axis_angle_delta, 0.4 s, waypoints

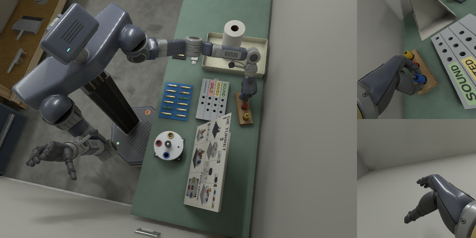R 350 -302 616, 82 -26 50, -52 -1 85, 96, tips 15 -12 123, 21 106 124, 4 106 125, -13 107 122, -28 104 102. L 540 500 61, 0 0 -100, -65 76 0, 27, tips 15 -26 124, 23 -68 126, 6 -68 125, -10 -40 66, -21 -39 60. Base. Camera 700 -117 1271, -26 21 -94, 75 66 -6

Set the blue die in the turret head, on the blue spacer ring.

right position: 0.0 0.0 0.0; rotation: 0.99 0.12 -0.07 0.1; thumb: 0.0 0.0 0.0; ring: 0.0 0.0 0.0
left position: 0.0 0.0 -0.2; rotation: -0.44 -0.57 0.70 0.7; gripper: 0.4; thumb: 0.2 -1.9 -0.5; index: -0.1 1.1 -0.3; middle: -0.1 1.0 -0.3; ring: 0.0 0.0 -0.2; little: 0.0 0.0 -0.2
